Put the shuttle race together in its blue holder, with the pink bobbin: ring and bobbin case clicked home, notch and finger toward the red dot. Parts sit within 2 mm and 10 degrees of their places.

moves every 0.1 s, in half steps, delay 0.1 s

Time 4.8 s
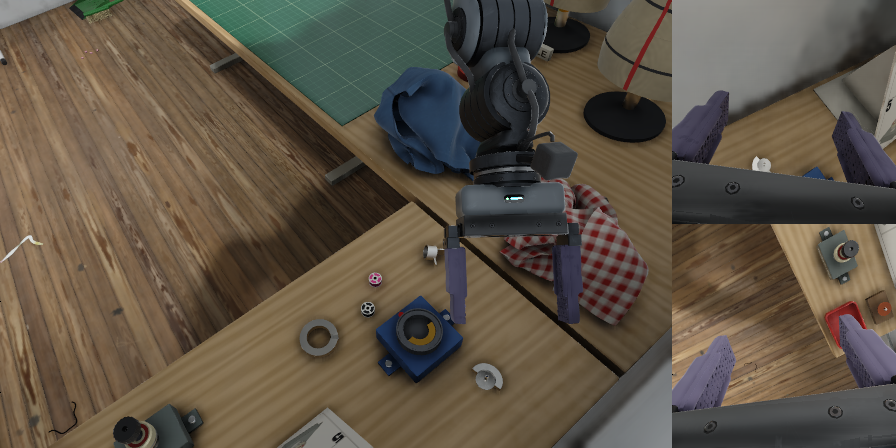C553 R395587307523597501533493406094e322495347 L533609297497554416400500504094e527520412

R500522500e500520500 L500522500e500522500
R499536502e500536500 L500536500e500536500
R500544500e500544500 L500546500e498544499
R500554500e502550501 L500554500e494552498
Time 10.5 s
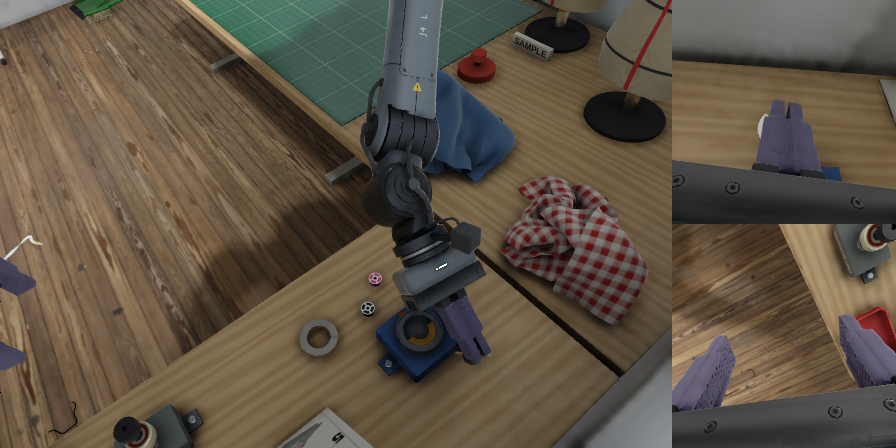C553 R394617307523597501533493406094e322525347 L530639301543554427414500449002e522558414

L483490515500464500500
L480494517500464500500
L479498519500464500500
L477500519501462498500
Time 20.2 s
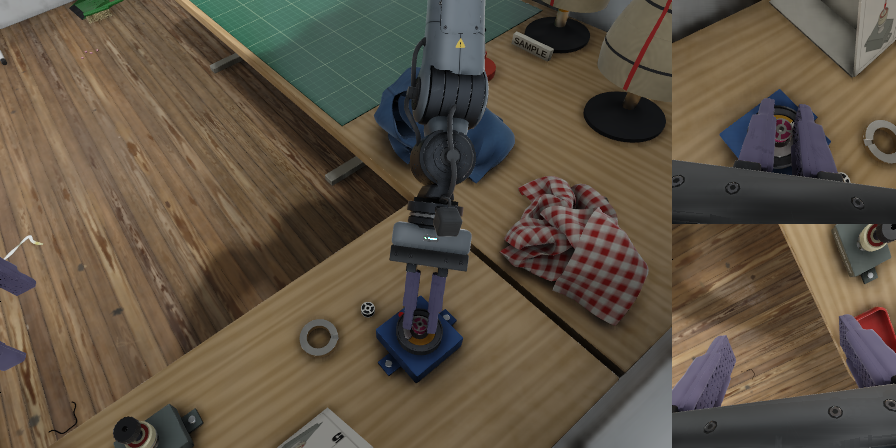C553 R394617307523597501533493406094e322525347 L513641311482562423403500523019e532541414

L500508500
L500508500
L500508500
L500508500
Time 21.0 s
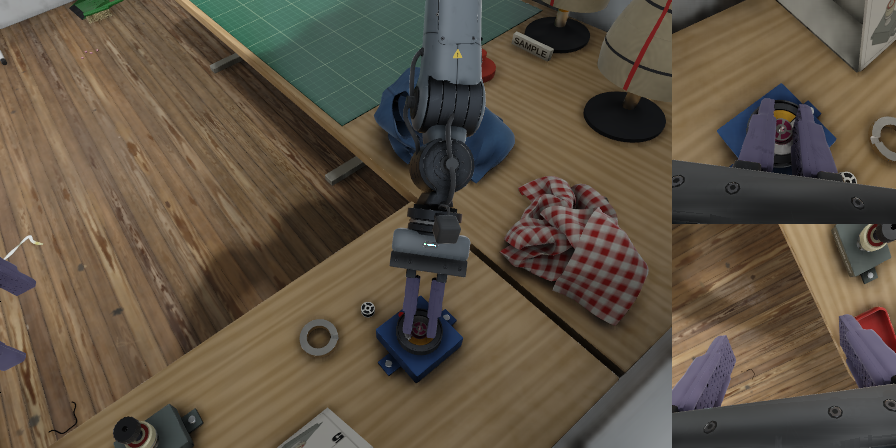C553 R394617307523597501533493406094e322525347 L513645311482562423403500523019e531544413

hold
L500500500500500500510
L500500500500500500508
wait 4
L493494501500504500508
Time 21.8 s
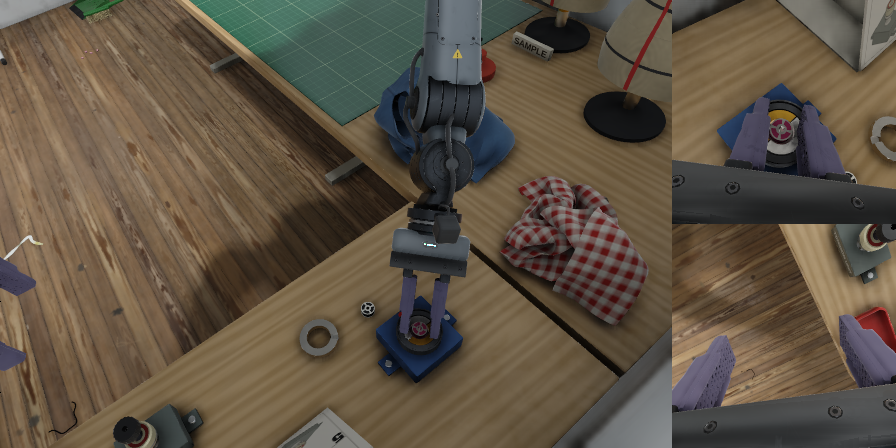C553 R394617307523597501533493406094e322525347 L513645311482562423403500523027e531544413

L481482503500510500500
L464476502499518502526
L445480503499526502500
L431490504499532502524
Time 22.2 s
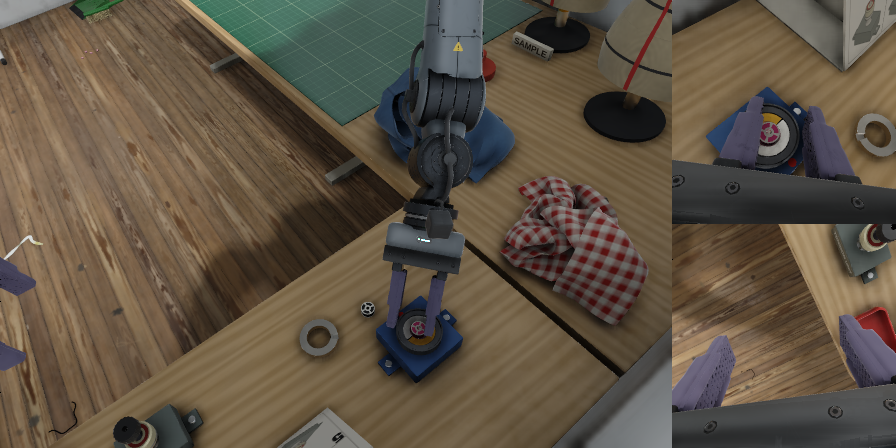C553 R395617307523597501533493406094e322525347 L509641311476561425405500530044e532541413

L428496506497536501500
L429498505497536501505
L430500505500534500500
L432506506499534502500
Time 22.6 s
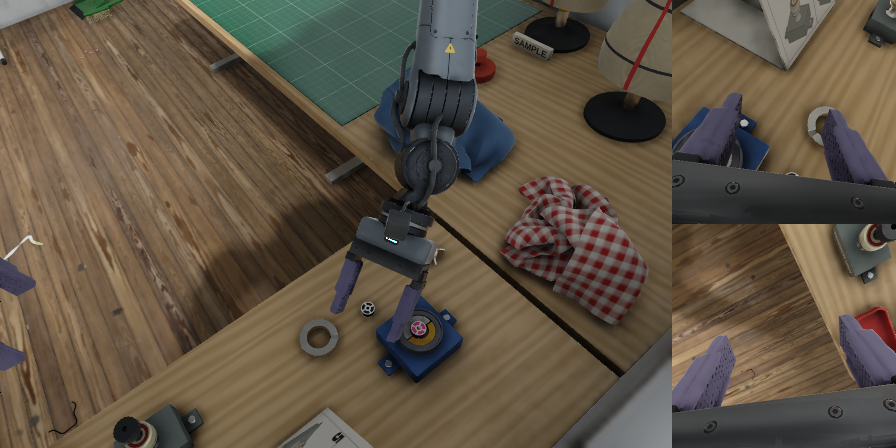C553 R394617307523597501533493406094e322525347 L493640312457560433415500553072e531542411

L434516507497534501500
L446524505497530501500
L460528503499522502500
L477524503500514500500
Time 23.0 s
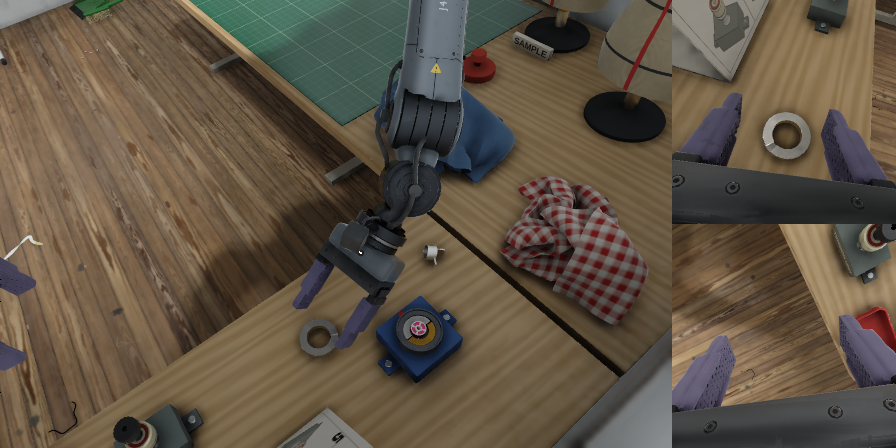C553 R394617307523597501533493406094e322525347 L479643314441559444431500573072e527545405

L491512501
hold
hold
L500500500
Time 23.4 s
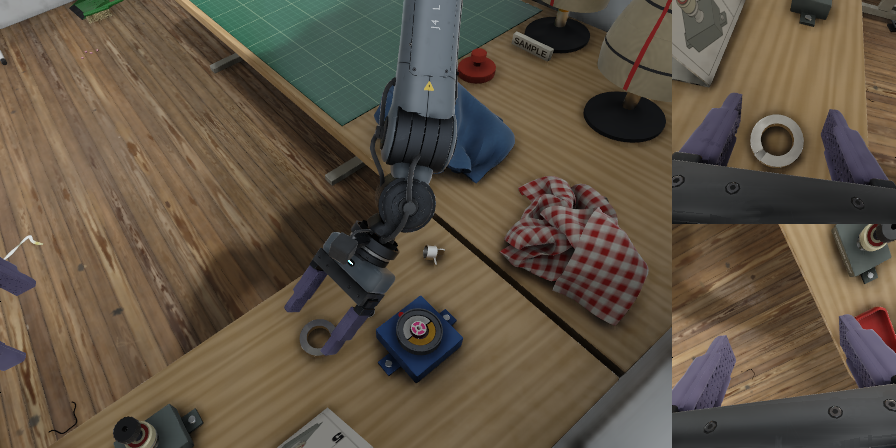C553 R394617307523597501533493406094e322525347 L476646314438559448436500577072e525548403

hold
hold
L500518500500500500492
L500534500
L497536501
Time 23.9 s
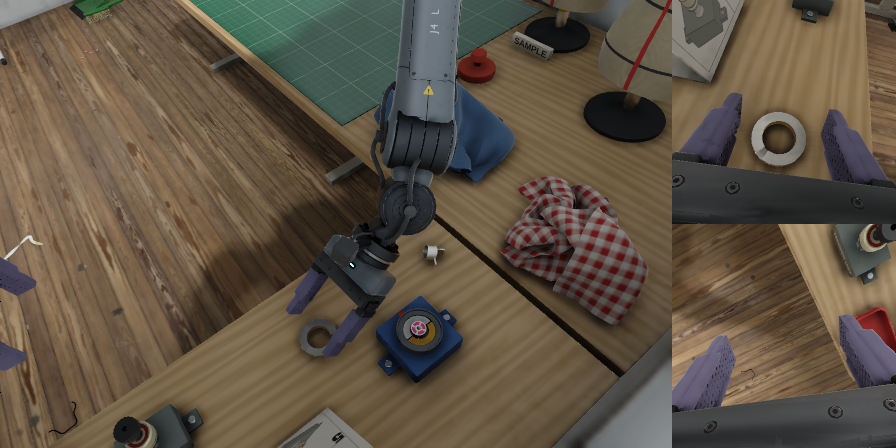C553 R395617307523597501533493406094e322525347 L476649314438559448436500577072e524549402

L499528502
L502516501
L502506501
hold
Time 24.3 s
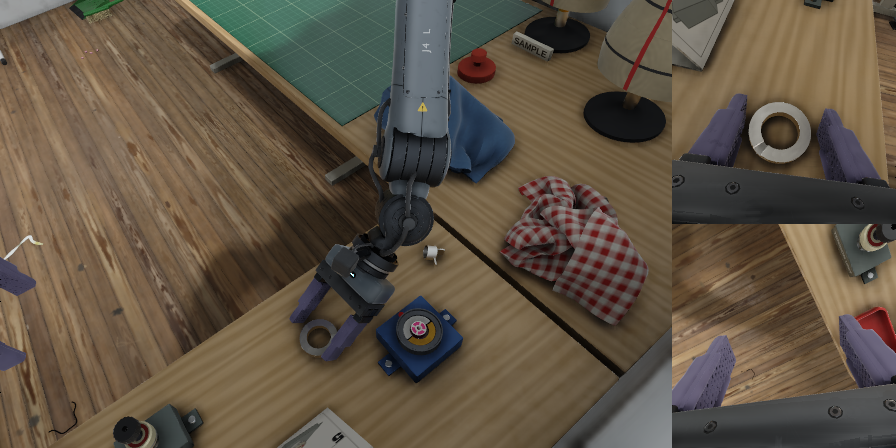C553 R394617307523597501533493406094e322525347 L476654314438559448436500577064e521553401

hold
hold
L500500500500500500478
hold
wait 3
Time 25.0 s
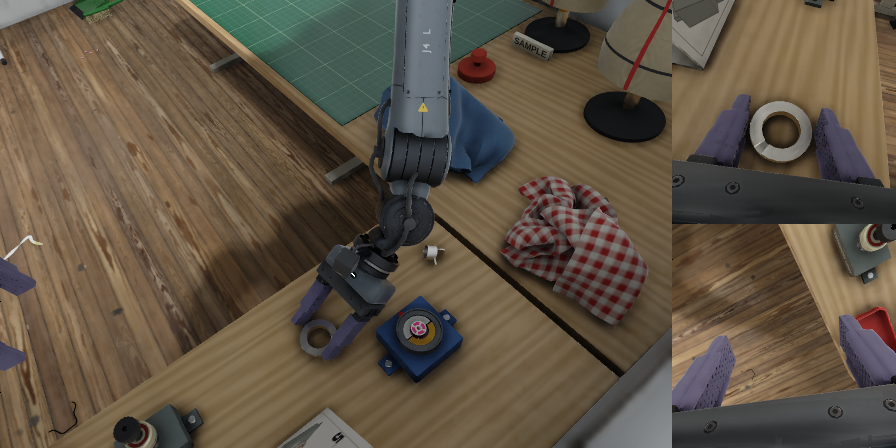C553 R394617307523597501533493406094e322525347 L476654314438559448436500577055e521553401

hold
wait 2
L503488499500492500500
L505476498500484500500
L512474497500474500500
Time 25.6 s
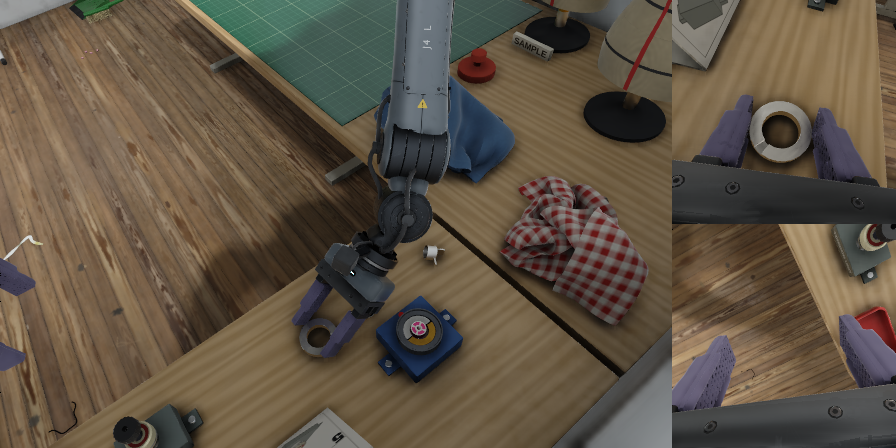C553 R394617307523597501533493406094e322525347 L477652314440559446433500574054e522552402

L517476496500468500500
L514478497500464500500
L514480497500464500500e513488521
L517480496499464502500
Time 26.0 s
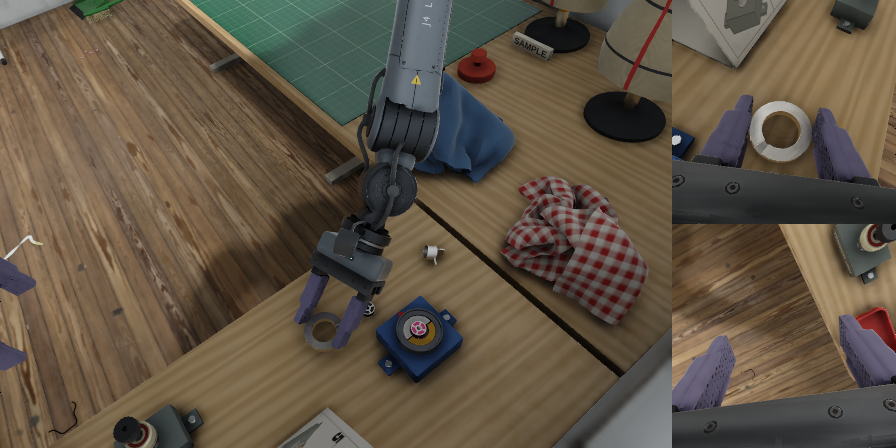C553 R394617307523597501533493406094e322525347 L480647313456559433417500555054e526550408

L519478497499464502500
L520480500500464500500
L518480499500464500500
L517482496500464500500
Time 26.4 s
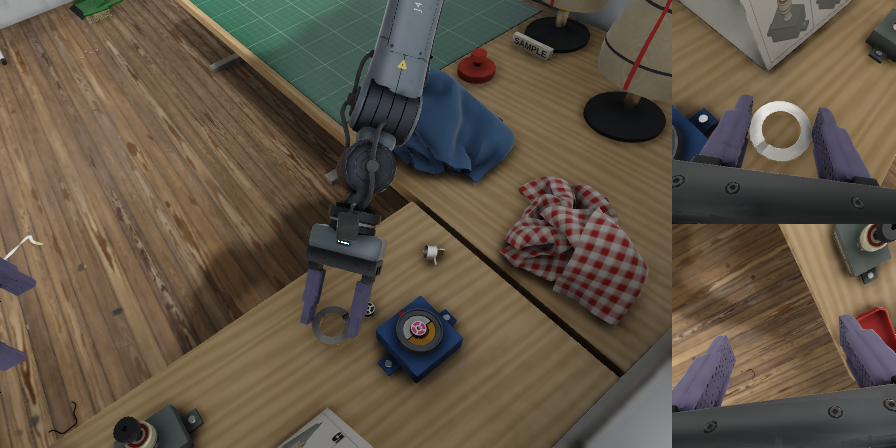C553 R394617307523597501533493406094e322525347 L484643313475559423405500530054e528548412

L519484497500464500500
L520484500498464499500
L520486500498464499500
L520490500500464500500
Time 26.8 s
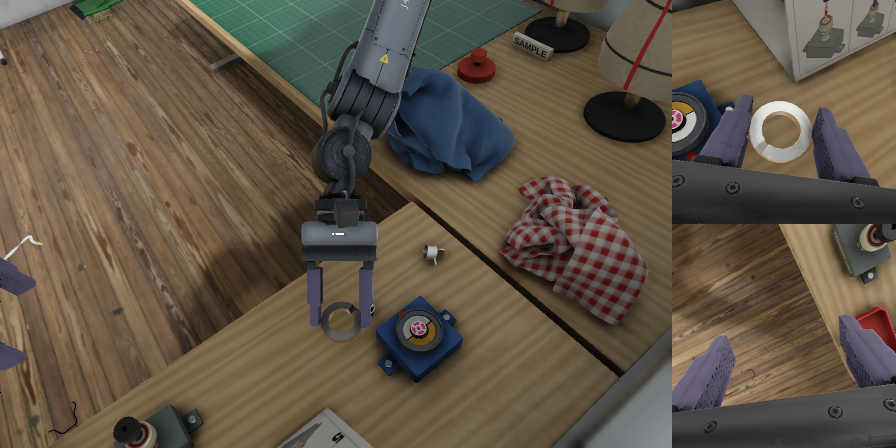C553 R394617307523597501533493406094e322525347 L489639313500559419400500499054e528549414

L522490499500464500500
L524492499501464498500
L526496500500466500500
L527498498500464500500
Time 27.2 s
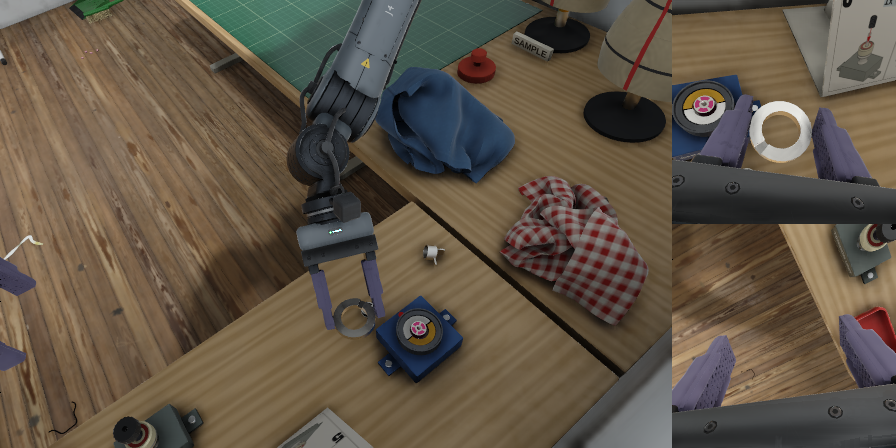C553 R394617307523597501533493406094e322525347 L493637312520559422403500475054e526552414

L529500499500464500500
L524500499500464500500
L526500500500464500500
L527498498500464500500
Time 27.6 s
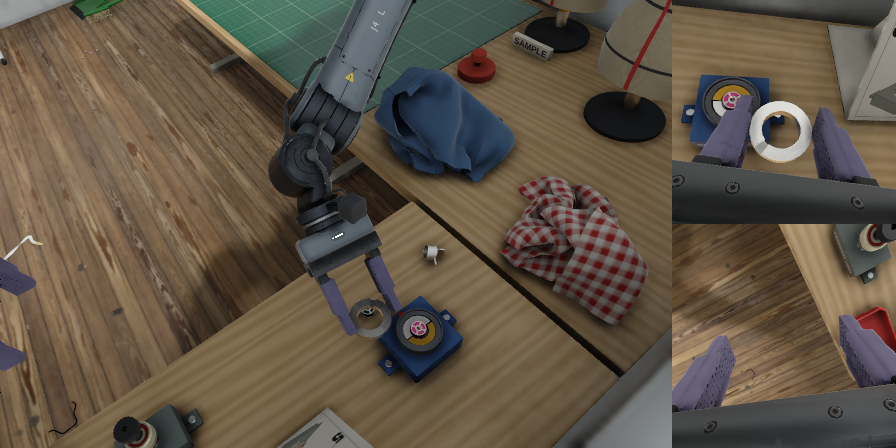C553 R394617307523597501533493406094e322525347 L499637312540559430413500450054e522557412

L527498498501464498500
L526500500501464498500
L526502500500464500500
L528502501498464499500
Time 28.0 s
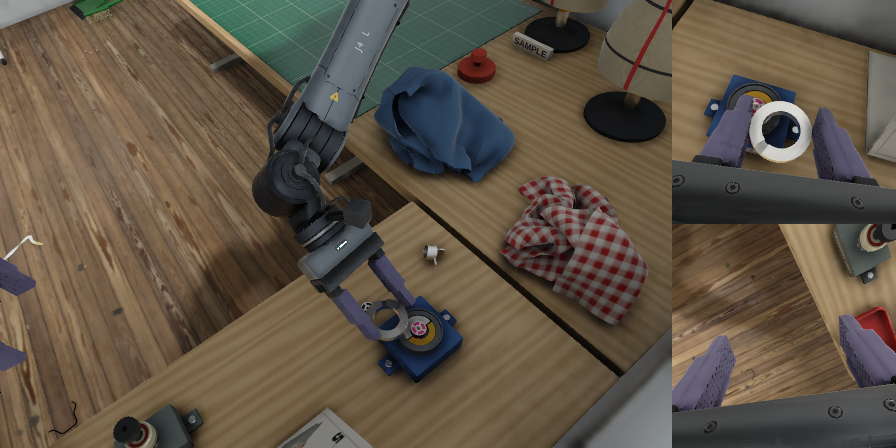C553 R394617307523597501533493406094e322525347 L505637312558559444431500428054e517562408

L528502501500464500500
L526502500500464500500
L523504501500464500500
L523504501500466500500
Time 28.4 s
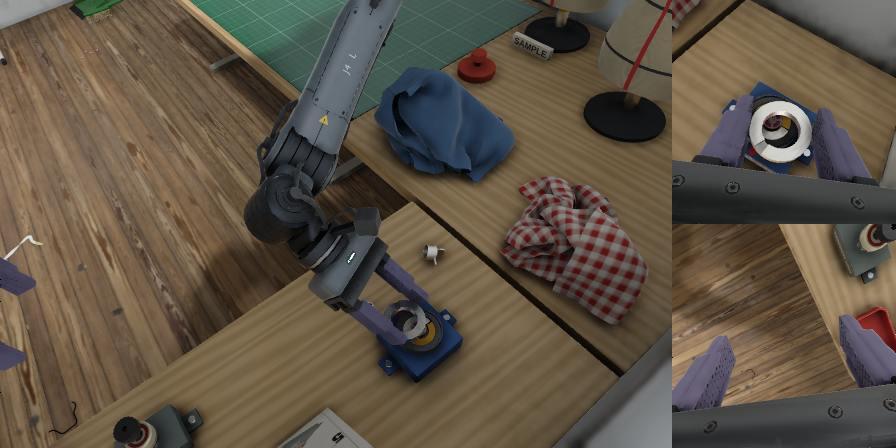C553 R394617307523597501533493406094e322525347 L511638313571559462453500412054e511566403

L523506501500466500500
L520512500501472498500
L511516500500482500500
L504512502500492500500
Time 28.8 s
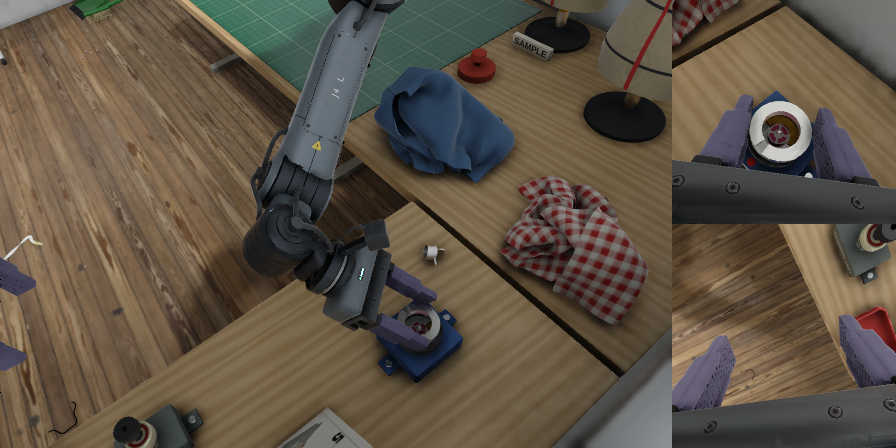C553 R394617306523597501533493406094e322525347 L516640313578559479474500403054e503570398

hold
hold
hold
L501504498
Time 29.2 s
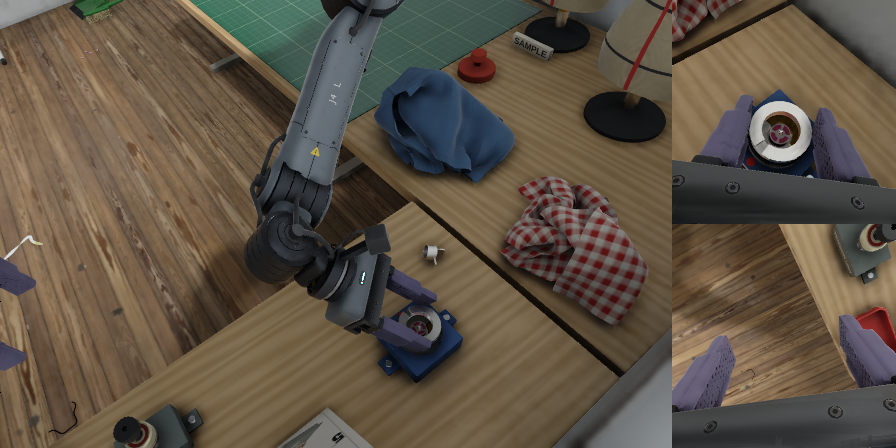C553 R394617307523597501533493406094e322525347 L516641313578559481477500403054e502571397

L503508499
L500508500
L500506500
L499508502
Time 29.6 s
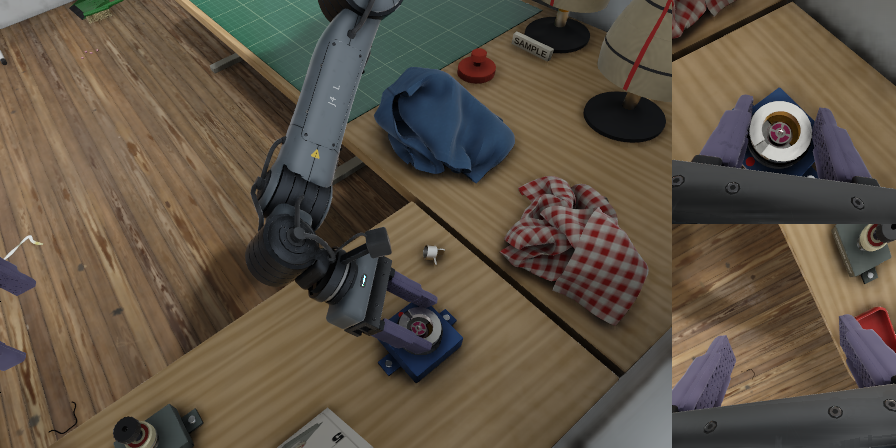C553 R394617307523597501533493406094e322525347 L516643313578559481476500403054e501571397

L498510504
L498516506500500500500
L497520507
L497524507
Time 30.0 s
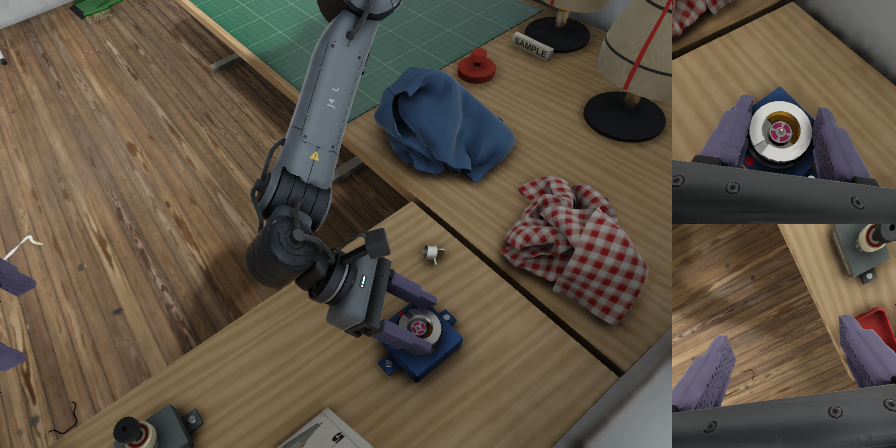C553 R395617306523597501533493406094e322525347 L516643313579558481477499403054e500571396

L496526509
L496528509
hold
hold
L498518506
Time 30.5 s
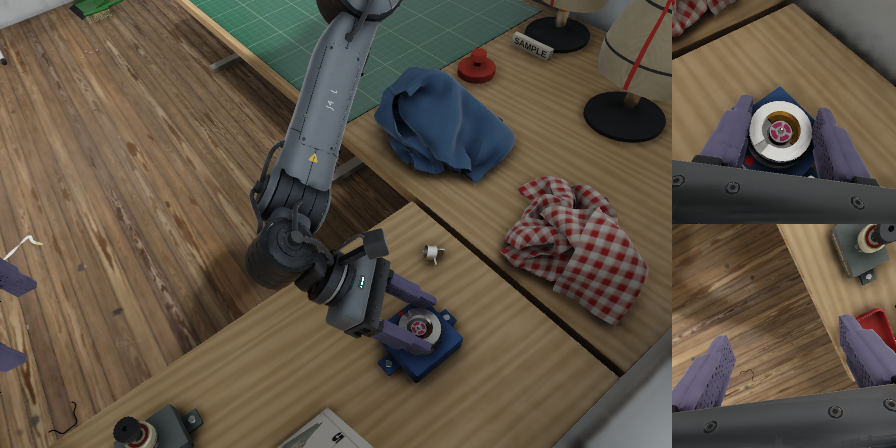C553 R395617306523597501533493406094e322525347 L516644313580558481477499403054e500571396

L498510504
L499504502
L500500500
L500498500
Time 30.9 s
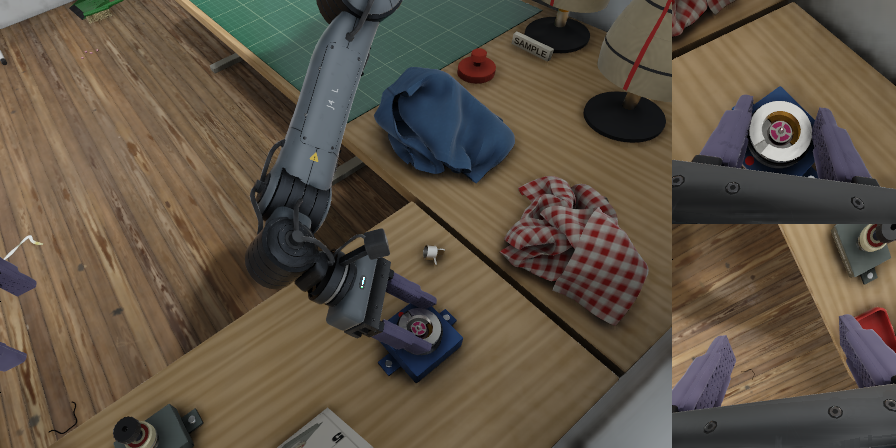C553 R395617306523597501533493406094e322525347 L516644313579558481477499403054e500572396

L500496500
hold
hold
L500500500500500500500
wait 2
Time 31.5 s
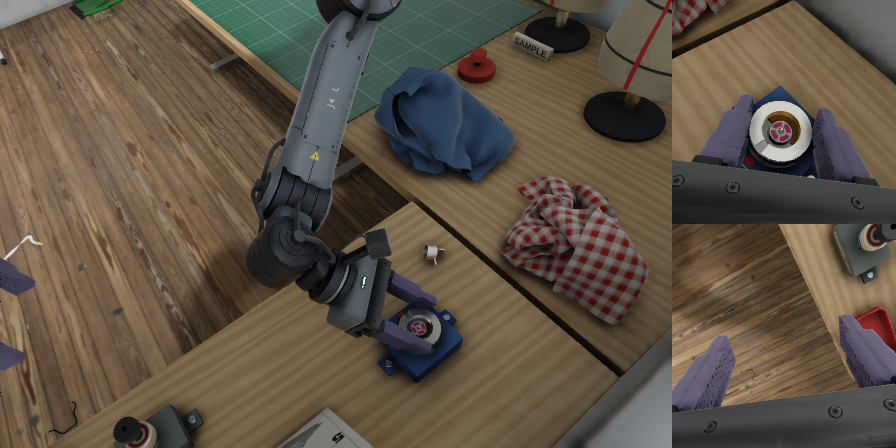C553 R394617307523597501533493406094e322525347 L516644313579559481477499403054e500572397

hold
L502500501500500500510
L500500500500500500508
hold
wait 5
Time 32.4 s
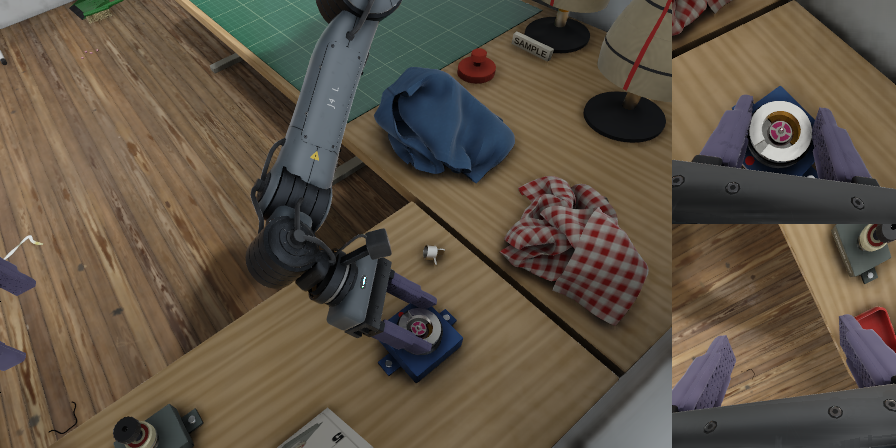C553 R394617307523597501533493406094e322525347 L516643313578559481477499403058e500572397

L500496504501500503500
L501486513501500509500
L503480525504498517495
L503486538504496526500
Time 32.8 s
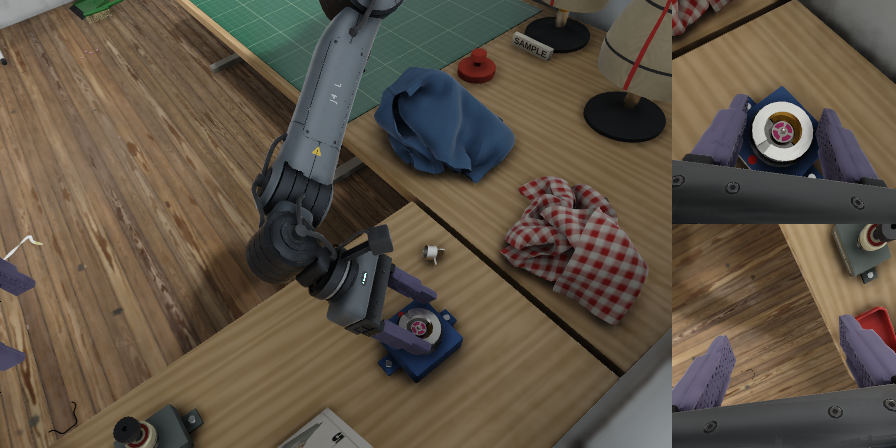C553 R394617306523597501533493406094e322525347 L516641315576563482478499403057e503572402

L503494545504494532496
L504498547505494535500
L504498547505494535500
L506498548505492535500
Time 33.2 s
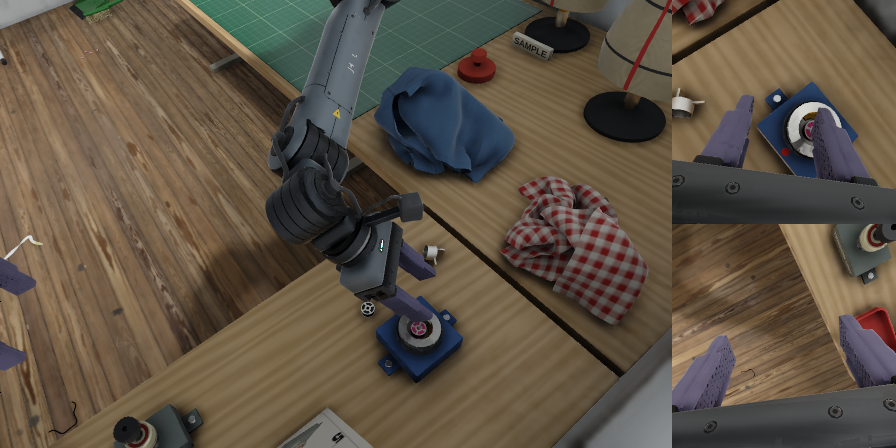C553 R394617307523597501533493406094e322525347 L517640323561578487481498402053e502578415

L508500549505492535497
L508502549505492535500
L508506549506492533500
L507510546504492532500
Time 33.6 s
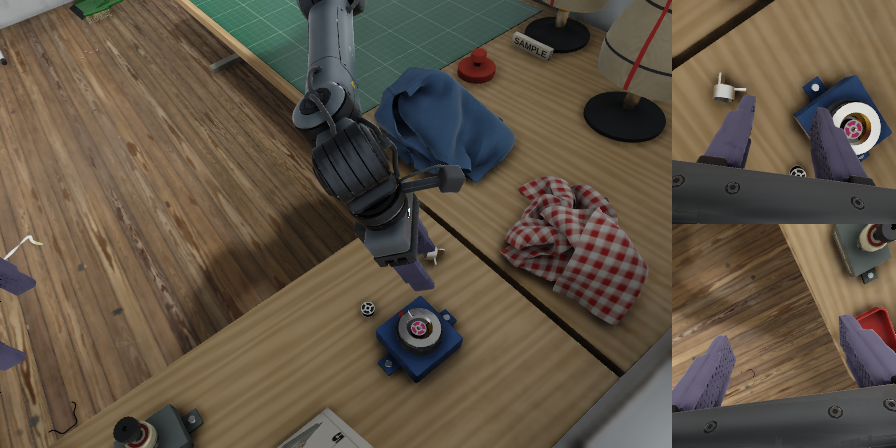C553 R394617307523597501533493406094e322525347 L518640334538592493487498401050e486587427

L507514546503492534500
L505520545505494535500
L503526538506494531500
L501528529505494524500
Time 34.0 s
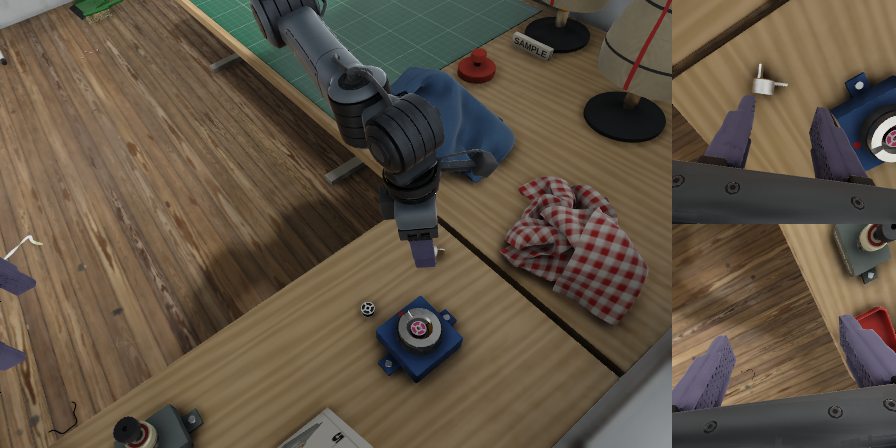C553 R394617307523597501533493406094e322525347 L519643345512599497492498400050e469592425

L501524518503496514500
L501514509
L501506503500500500500
L500500500500500500500
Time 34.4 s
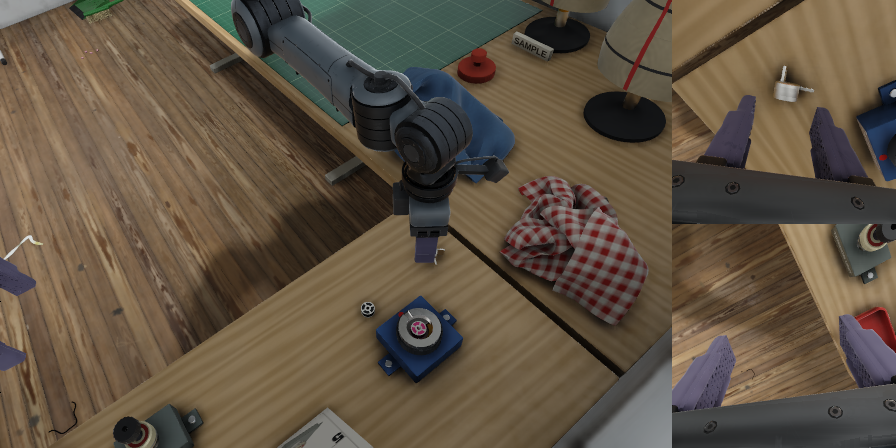C553 R394617307523597501533493406094e322525347 L519649349500600500495500400050e464592421

hold
L501500498
hold
L500506500500500500482
L500522500
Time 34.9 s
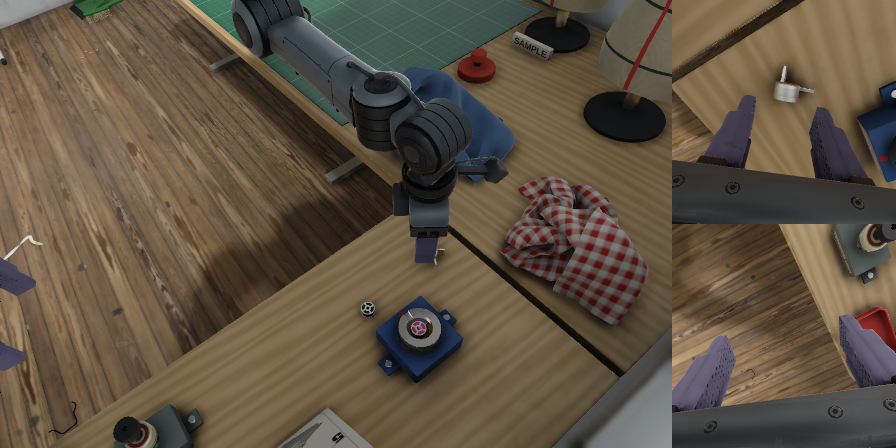C553 R394617307523597501533493406094e322525347 L519649349500600500495500400050e464592421

L501532498
L500530500
L500522500
L500514500
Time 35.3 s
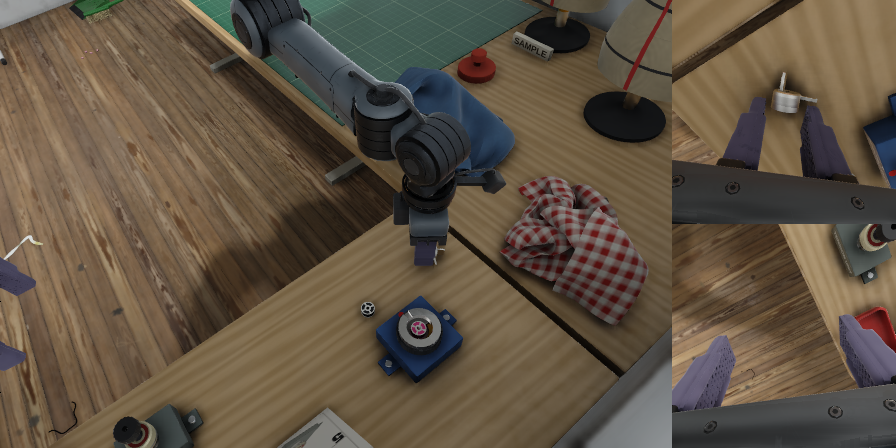C553 R394617307523597501533493406094e322525347 L519654349500600500495500400032e464592420

hold
hold
L500500500500500500487
hold
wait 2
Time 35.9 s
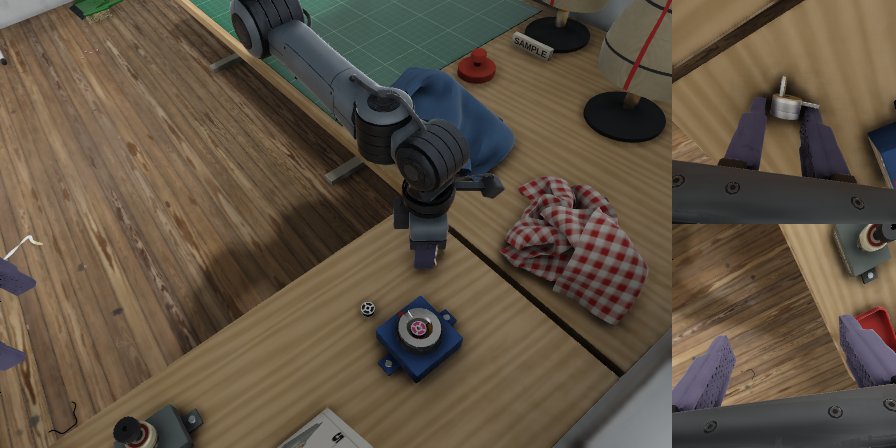C553 R394617307523597501533493406094e322525347 L519656349500600500495500400032e464592420

hold
hold
hold
L500498500500500500495
hold
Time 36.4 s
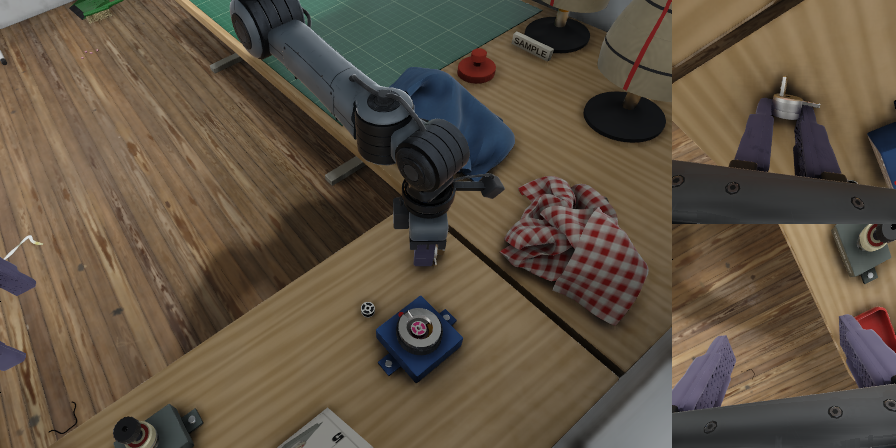C553 R394617307523597501533493406094e322525347 L519656349500600500495500400023e464592420

L500500500
hold
hold
L493492495
L486482487
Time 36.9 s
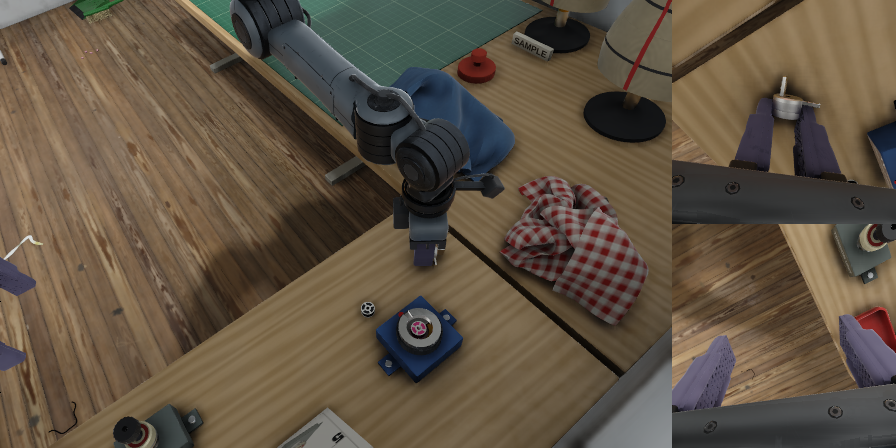C553 R394617307523597501533493406094e322525347 L519656349500600500495500400023e464592420

L469484476502500501500
L456492466
L460506470503502499500
L474516480
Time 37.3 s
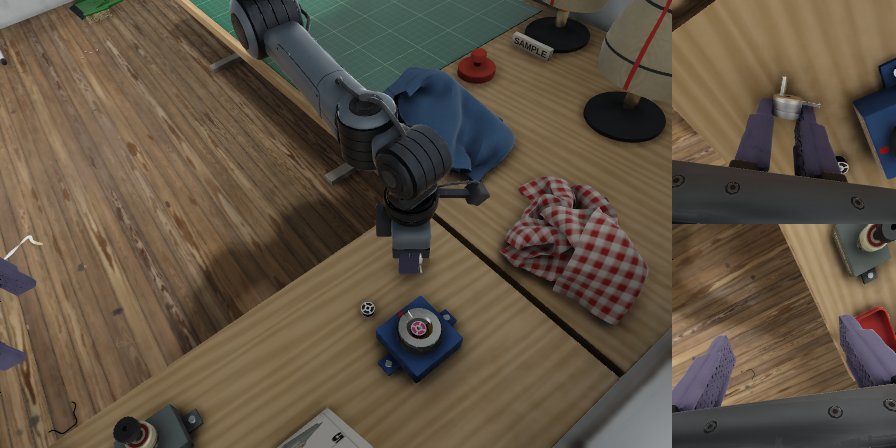C553 R394617307523597501533493406094e322525347 L511653343500600501495501400023e463592419

L489516491
L497508497500498500510
hold
hold
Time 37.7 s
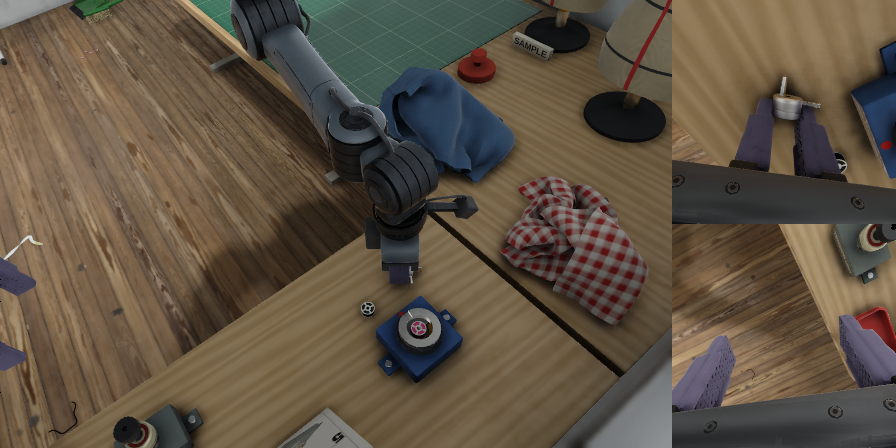C553 R394617307523597501533493406094e322525347 L509656341500600502495502400023e464592418

hold
hold
hold
hold
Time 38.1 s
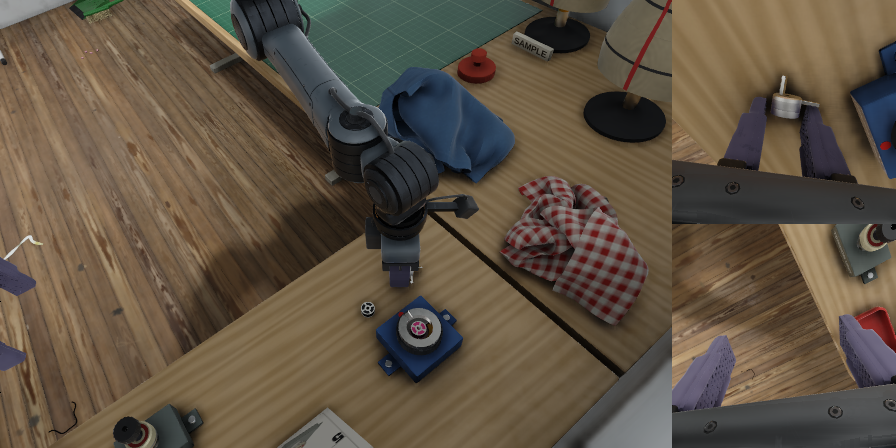C553 R394617307523597501533493406094e322525347 L509656341500600502495502400033e464592418

hold
hold
L502480501498500504500
L508458501498500510506
L516452503494500519500
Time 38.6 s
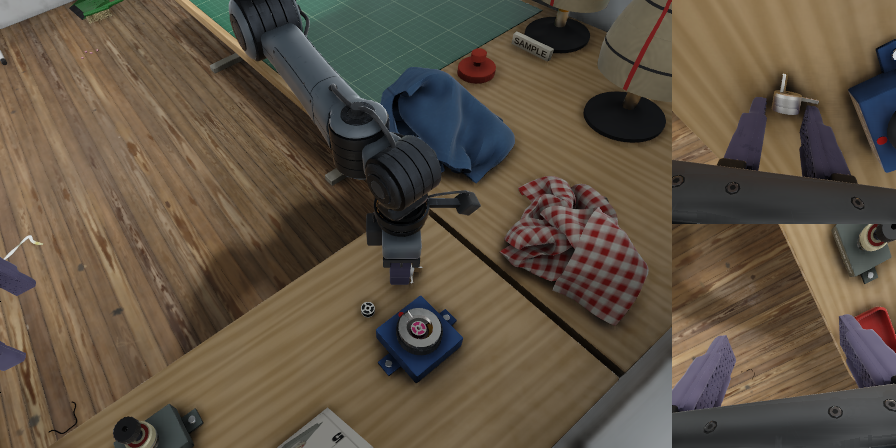C553 R394617307523597501533493406094e322525347 L509653342498600501495501400033e463592418

L525458502492500529507
L536476507490500533500
L545494506491498531500
L536510507494498524500
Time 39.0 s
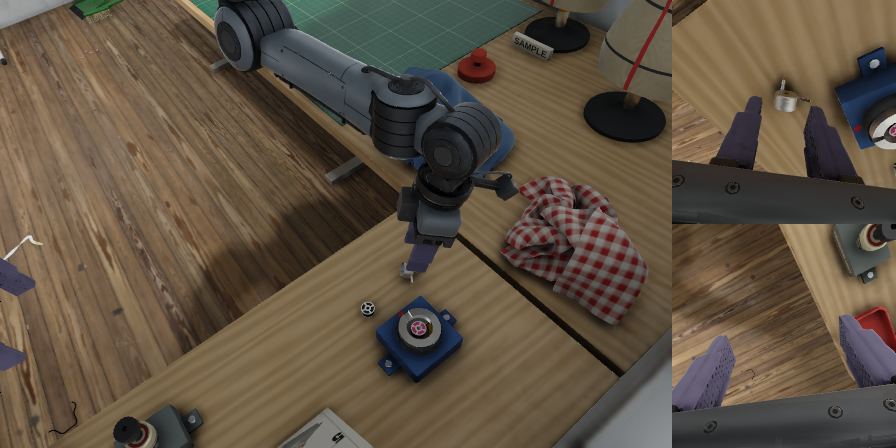C553 R394617306523597501533493406094e322525347 L516646342477597495496494400040e461590407

L523516503496500516500
L508514501499500508500
L502506501
L500502500500500500500
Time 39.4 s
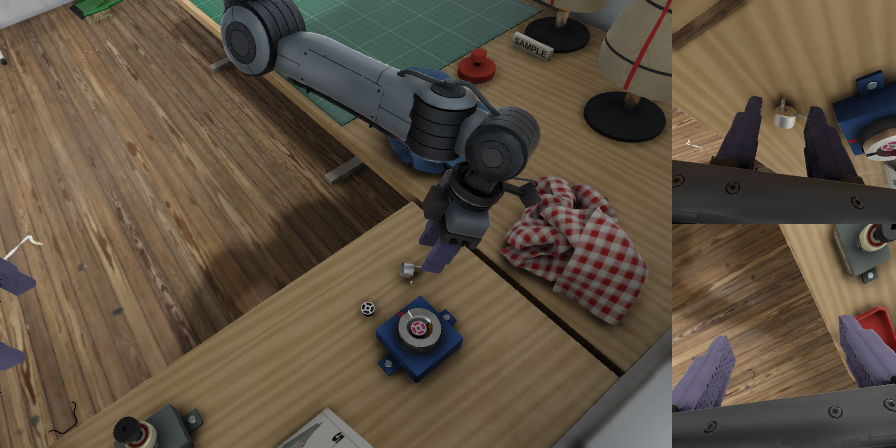C553 R394617307523597501533493406094e322525347 L520648343466594492497491400040e465586400

hold
hold
hold
L494518500500498500472
L488534497
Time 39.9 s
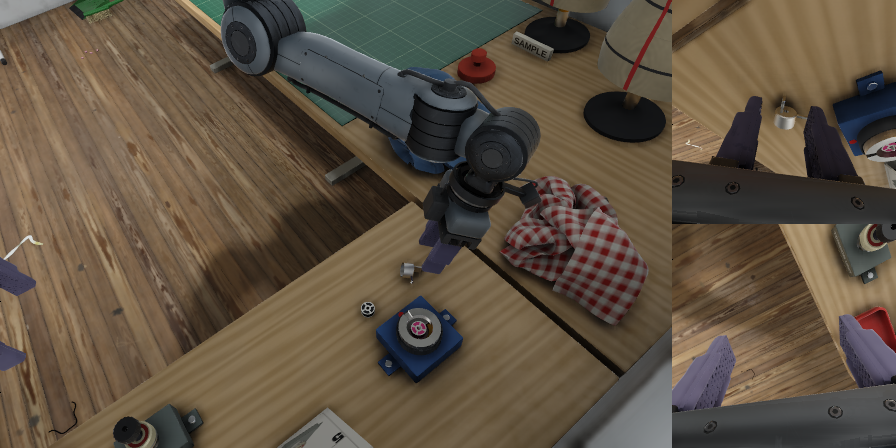C553 R394617307523597501533493406094e322525347 L520649343466594492497491400040e466586400

L488536497
L493526497498500499500
L496514498
L498506499
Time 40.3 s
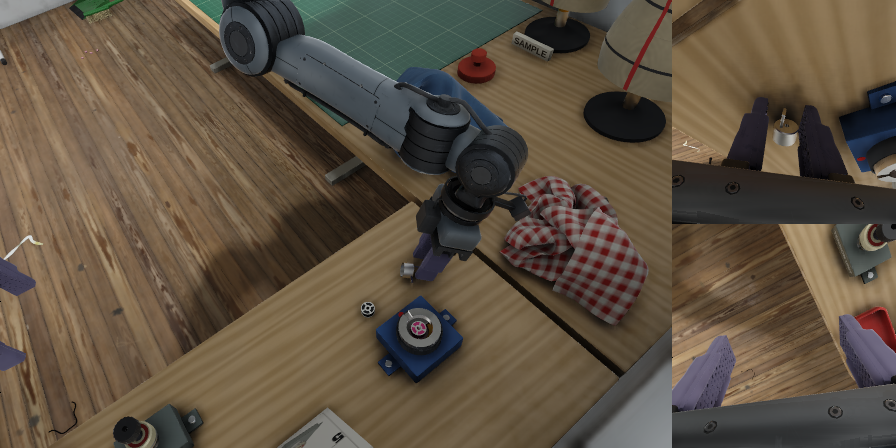C553 R394617307523597501533493406094e322525347 L518655342466594491498490400023e465587400

hold
hold
L500500500500500500488
hold
hold
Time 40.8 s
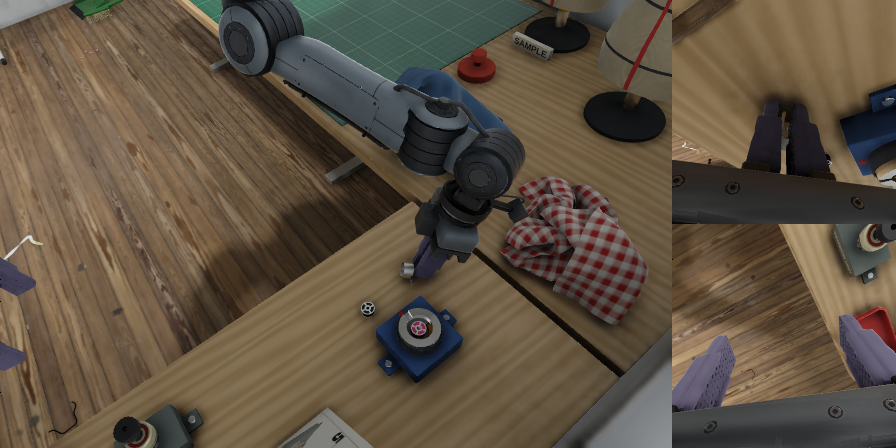C553 R394617307523597501533493406094e322525347 L518656342467594491498490401012e465587400

hold
hold
hold
L500492500498502495500
